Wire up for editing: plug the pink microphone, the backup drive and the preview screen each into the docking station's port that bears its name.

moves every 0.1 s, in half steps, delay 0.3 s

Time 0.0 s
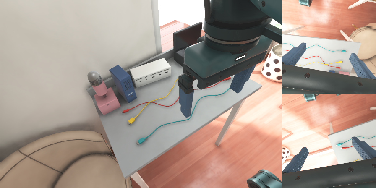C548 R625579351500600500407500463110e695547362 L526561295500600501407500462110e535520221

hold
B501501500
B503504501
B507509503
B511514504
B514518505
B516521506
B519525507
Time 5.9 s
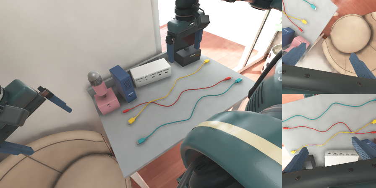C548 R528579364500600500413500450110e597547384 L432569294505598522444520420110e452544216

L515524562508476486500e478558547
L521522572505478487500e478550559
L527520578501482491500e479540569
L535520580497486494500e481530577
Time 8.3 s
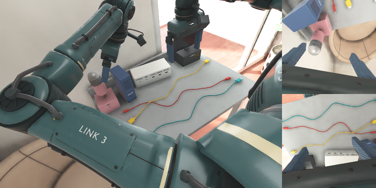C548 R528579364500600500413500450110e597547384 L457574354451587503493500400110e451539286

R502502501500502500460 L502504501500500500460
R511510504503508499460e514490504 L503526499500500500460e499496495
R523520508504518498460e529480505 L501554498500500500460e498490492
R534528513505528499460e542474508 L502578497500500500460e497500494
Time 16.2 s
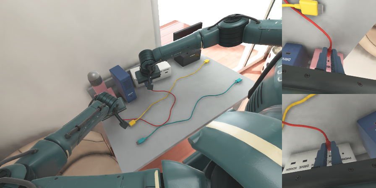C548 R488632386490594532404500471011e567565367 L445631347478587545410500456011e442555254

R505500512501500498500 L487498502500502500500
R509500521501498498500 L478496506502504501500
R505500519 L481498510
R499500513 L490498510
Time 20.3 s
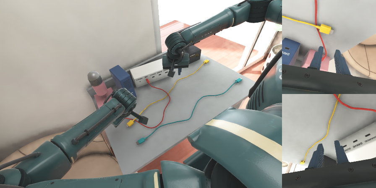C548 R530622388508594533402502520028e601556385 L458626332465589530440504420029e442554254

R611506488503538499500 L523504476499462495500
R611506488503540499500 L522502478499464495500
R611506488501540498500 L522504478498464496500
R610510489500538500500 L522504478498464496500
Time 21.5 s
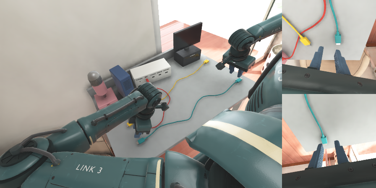C548 R599631380529594517450500586028e657560377 L473629317464593494521502402029e443559268

R499500502500500500500 L509506492499476497500
L506504497
R500500500 L503502499500498500500
hold
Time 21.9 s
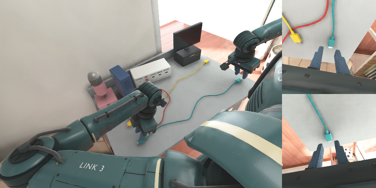C548 R602632380530594516453500588028e658560377 L476631314469594486543501410029e443561268

hold
R498520499500498500500 L498520499
R498540499 L497540498e503510506
R498540499 L497542498
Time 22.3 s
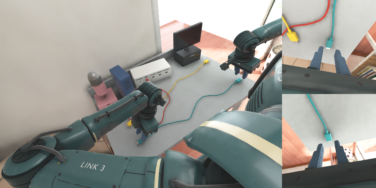C548 R602632380530594516453500588028e658560377 L477631313470594484548500412029e444561269

R498532499 L497532501500500500500
R500518500 L500518500
hold
hold
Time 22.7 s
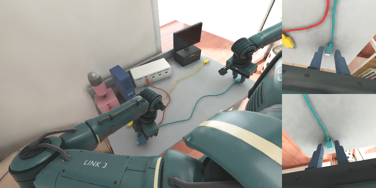C548 R602640380530594516452500588028e656563378 L476639313470594484548500412029e444564270

R500498500500500500472 L500498500500500500471
hold
L500500500
hold
hold
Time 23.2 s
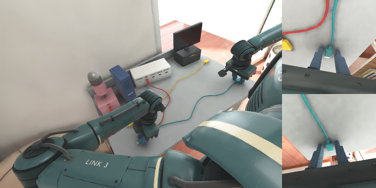C548 R602641380530594516452500588023e656564378 L476640313470594483548500412020e444564270

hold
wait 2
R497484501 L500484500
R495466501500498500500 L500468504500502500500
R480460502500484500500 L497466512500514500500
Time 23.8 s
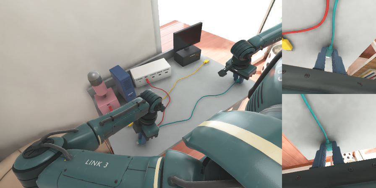C548 R602641380530594516452500588016e656564378 L476640313470594484548500412016e444564270

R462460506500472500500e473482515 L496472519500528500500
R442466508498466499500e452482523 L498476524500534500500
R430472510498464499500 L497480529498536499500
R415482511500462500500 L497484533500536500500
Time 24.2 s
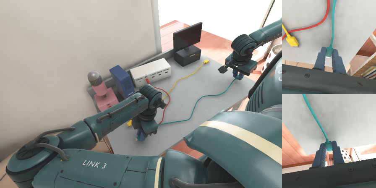C548 R598634380528594519445500583016e655562378 L476634315469594486541500409017e444562270

R404490514502462501500 L497486537500536500500
R399492516502464501500 L494490550500536500500
R397492515500464500500 L493494561501536498500
R398492513500464500500 L493498565501536498500
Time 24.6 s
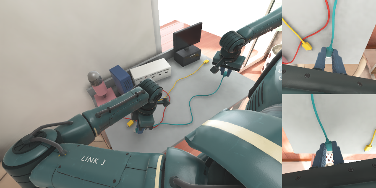C548 R579628383522594527421501562016e638559385 L475629323466594496511499401016e444559272

R398492513502462501500 L493498565502536501500e510490531
R397492515501462503500 L494498566502536501500e510486531
R397492515501464503500 L493496568501536498500
R398492513502464501500 L494498566501534498500
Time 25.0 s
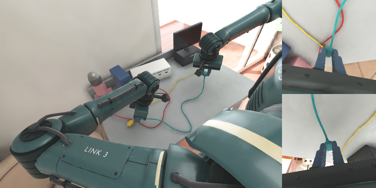C548 R556627387514594532407501537016e619558387 L474628337466594505483499402016e446557278

R399494511502462501500 L495500562502536501500
R403502511499462502500 L494504550502536501500
R412512512499464502500 L496506535500536500500
R420522511501464503500 L498506527500536500500
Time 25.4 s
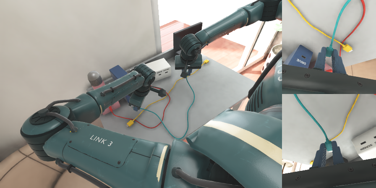C548 R533625390504594535400501510016e603558386 L473628351469594515456500410016e448556284

R428528509502464501500 L499508522500536500500
R442526508500468500500 L498510520501536498500
R457520507499476502500 L499510518503534499500e497494494
R476512505499488502500 L498506515502528501500e500496500
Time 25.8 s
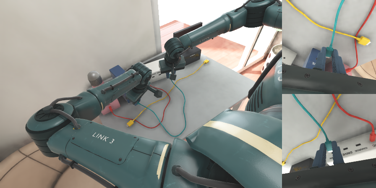C548 R514629392494594534402500482016e590561382 L472629358474594523433500426016e448557285

L499504513500522500500
L499502506500512500500
L499500502500504500500
hold
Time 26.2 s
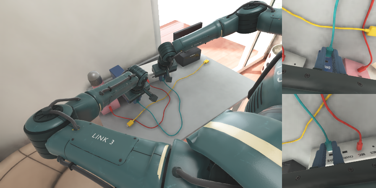C548 R508632393490594532404500471016e587563380 L472631362480594528418500442016e448557284

hold
R500502512497498498500 L492500507498500499500
R500504521495498497500 L484500512
R497504517495498497500 L486500513498498499500
R496500511 L491500508
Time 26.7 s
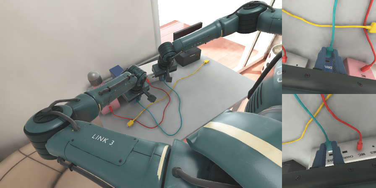C548 R508632393490594532404500471016e587563380 L471631362481594529417500444016e448557284

R496498511 L492500509
R497500512 L494500510
R497502512 L494502510
R496504514 L493504512
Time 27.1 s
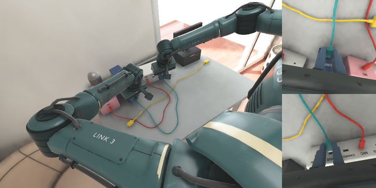C548 R508633397491595529405501469016e586563380 L469631364481594527418500443016e448557285

R496504514 L490506513
R495506516 L490506513
R494506518 L490508513
R495506516 L491508511
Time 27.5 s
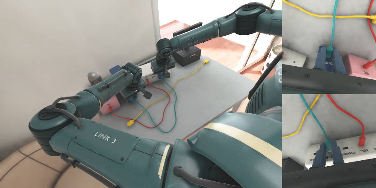C548 R507632399491595529405500469016e585563379 L468631366481594527418500443016e449557286

hold
L491508511502500501500
hold
hold
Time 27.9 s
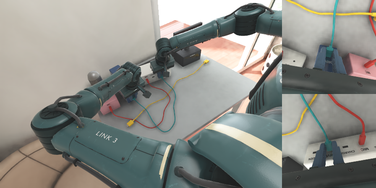C548 R507632400491595529405501469016e584564379 L467631367482595527417500444016e449557287

R498504508 L496504507
R501502503 L499502502
R500500500 L500500500
R501500498 L501500498
R502500497 L503500499
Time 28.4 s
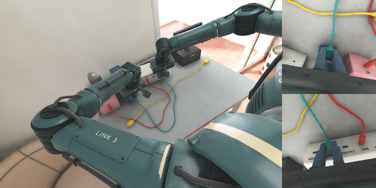C548 R507632400491595529405501469016e585563379 L467631367481594527417500444016e449557286

hold
hold
R501500498500500500515 L500500500500500500514
R500500500500500500510 L500500500500500500510
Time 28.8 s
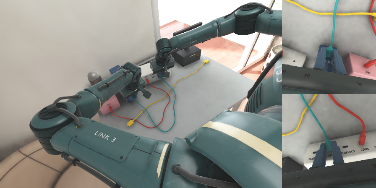C548 R507632400491595530405500469016e585563379 L467631367481594527417500444016e449557286

hold
R500498500 L500498500
R503482495 L503484495
R509466492500502500505 L504468489500498500500e494478490
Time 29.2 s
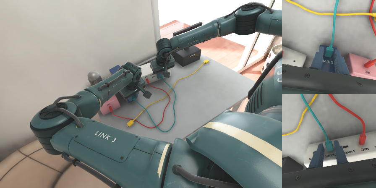C548 R507632400491595530405500469026e585563379 L467631367481594527417500444026e449557286

R536466493500512500500 L503468483500488500500
R566474501500524500504 L501478478500478500503
R584484511501530498500 L496488475500470500500
R588492520503534499500 L493496475499466502500
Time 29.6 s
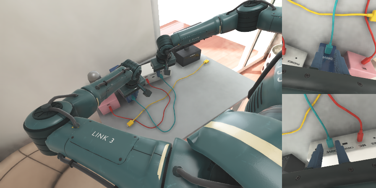C548 R511626398492595530404500473031e589560381 L468626364480594527420500440026e448554284

R584496527501536498500 L493500475499464502500
R580500534500534500500 L496502475500464500500
R576500537500534500500 L494502474500466500500
R575500538500534500500 L493502473500466500500e498498496
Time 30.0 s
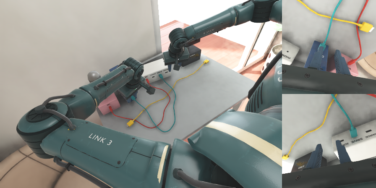C548 R529624402500595532400501498035e603557386 L467624359473594521437499422029e448554283

R575498538501534498500 L493504473500464500500e498498496
R575500538499534497500 L493506473500464500500e498500499
R575502538498534499500 L493508473500466500500
R573504537500536500500 L493506473499466502500
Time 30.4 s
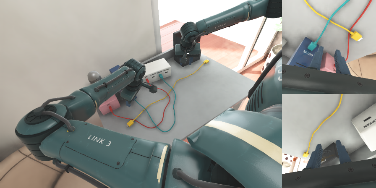C548 R546624411508594532403500524035e615556387 L466625353469594513461500408029e447554282

R569512537502536501500 L494506474499466502500
R565520540503534499500 L494506474500466500500
R563526539501534498500 L494506471500464500500
R560528537500532500500 L494508474500464500500
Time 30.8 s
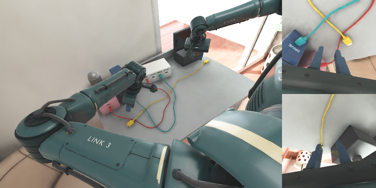C548 R562625419516594528413500549035e625557387 L464626347466594504486500401029e447555281

R549526531502528501500 L494508478500466500500
R537520524503522499500 L495506481500466500500
R521510512 L497506482500466500500e501498503
Re499494502 L497506482500464500500
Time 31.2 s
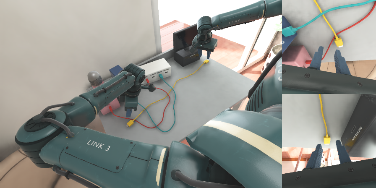C548 R576631427523594524428500569035e630560386 L463628341466594495514500401029e446557280

R500500500500500500500 L496506484500464500500
L496508484500466500500
R500500500 L497508485499466502500
L497506485499466502500
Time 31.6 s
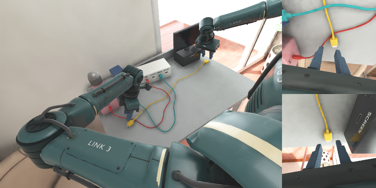C548 R578632428525594524431500573035e631559386 L462629337469594487540500409029e446558280

L498506487500472500500
L497506489500478500500
L499504495500488500500
hold
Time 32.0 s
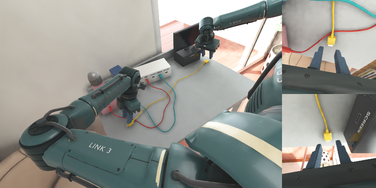C548 R578632428525594524431500572035e631559386 L461631334473594479562500421029e446559279

hold
L501516503500500500500
R498504499 L502530504
R497520498 L506530506
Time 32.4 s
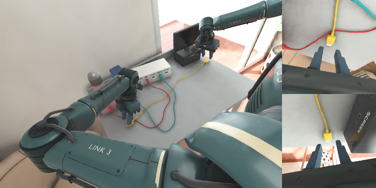C548 R578632428525594524431500572035e631559386 L461631333474594478566500425029e446560279

R496536495 L509524508
R496540495 L511520509
R497532498 L509516508e507502516
R500518500 L506510506
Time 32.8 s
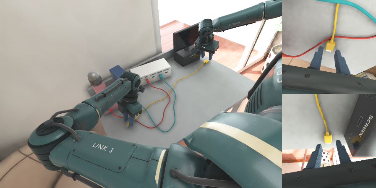C548 R578636428525594524431500572035e630561386 L462637335474594478566500425029e447563281

hold
hold
R500498500500500500465 L500500500500500500471
hold
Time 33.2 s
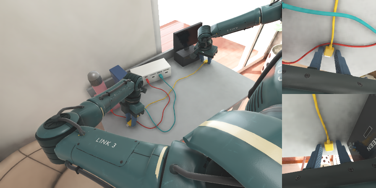C548 R577641428525594524431500572035e628563386 L464640336474594478566500425029e448563284

hold
hold
hold
hold
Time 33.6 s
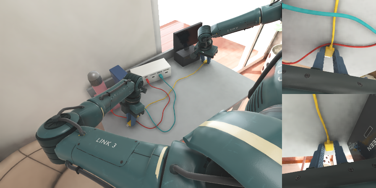C548 R577641428525594524431500572021e629563386 L464640336474594478566500425021e448563284

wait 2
R498484499 L501484498
R497468498500498500500 L507468492
R491466495500486500500 L527472465500504500500
R483474493500472500500 L551488435498510499500
R480478491500466500500 L566496425498516499500
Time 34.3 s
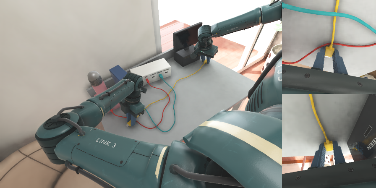C548 R577638427525594524431500572020e629562386 L464637335474594478566500425020e448562283

R480480491500464500500 L574498432500518500500e495498485
R480482491500462500500 L583500444500522500500e504534498
R478486490500464500500 L588500459498528499500e516590500
R482490492500464500500 L595500471498532499500e531612513
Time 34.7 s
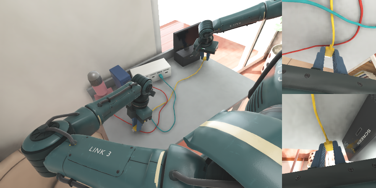C548 R574633426520594528419500559020e631559386 L474634324473594480560500420020e446562277

R487494495500464500500 L597498484500532500500e547602534
R491498495500464500500 L593498498500534500500e552574553
R491500495500464500500 L583498513500536500500e547528571
R491500495500462500500 L577498526500536500500e544490588
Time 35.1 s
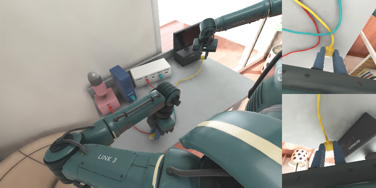C548 R570630424512594532406500534020e633557386 L493634314469594486542500409020e449577278

R491502495499462502500 L574498536501536498500e547468591
R489504496499464502500 L569496544499536497500e547454587
R483506493500464500500 L561494551498536499500e548460574
R481508494502464501500 L551494555500536500500e544472555
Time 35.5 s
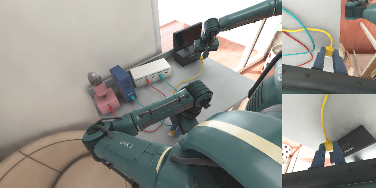C548 R567630423500594534400500502020e637557385 L514634317466594496513500401020e463583299

R481508496502464501500 L544492560501536498500
R484508495502468501500 L538490566501536498500
R486506496500476500500 L532490569501536498500
R492502498500486500500 L524490571501536498500
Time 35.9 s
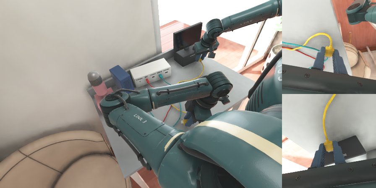C548 R564631422491594533403499477020e638557385 L526633327466594504488500401020e471577310

R497500501 L517490574501536498500
L513492574502536501500
L506494575502536501500e511474513
L496498576503536499500e500474507
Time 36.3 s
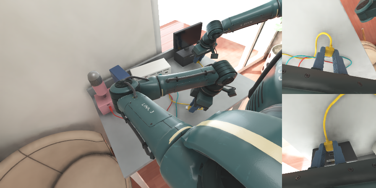C548 R561632421485594532409499459020e639557385 L533631342469594513461500408020e478573316

L485500582503536499500e496482502
L476502581502536501500e493498496
L469502582503536502500
L463506580503536502500
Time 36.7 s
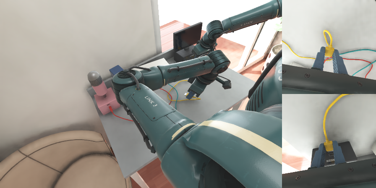C548 R561632421485594532409499459020e639558385 L534629361474594523435500424020e480567319

L463506580503536502500
L464506579503536502500
L465506577503536502500
L469506565503530502500
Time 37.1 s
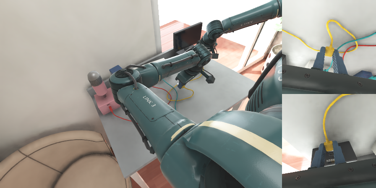C548 R561632421485594532409499459020e639558385 L527630380480593531417500445020e479566319

L477504552502524501500e507498504
L488502530503514499500e504494505
Le498500499
L500502500500500500500
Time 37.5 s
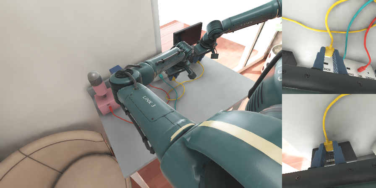C548 R561632421485594532409499459020e639557385 L520631396487592537406500467020e480566319

hold
hold
hold
hold
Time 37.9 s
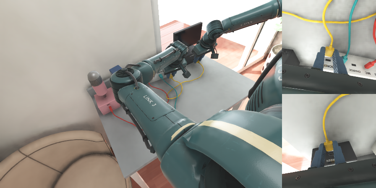C548 R561632421485594532409499459020e639557385 L519631398489592538404500471020e480567319

R497502510499500497500 L492498507
R493502517 L483498513497500501500
R494502515 L487498511
R496500511
R496498511
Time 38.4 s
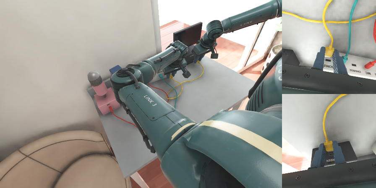C548 R561632423486594531409500459020e637558385 L518631399488592537404500471020e481566319

R494500510
R494502510
R496502511
R495504513 L500502500
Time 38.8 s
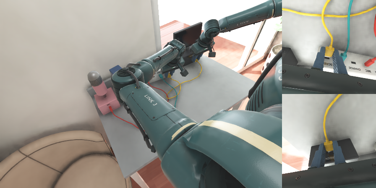C548 R560632425486594531409500459020e635558386 L517631400488592537404499471020e481566320

R494504515
R494504515
R495504513
hold
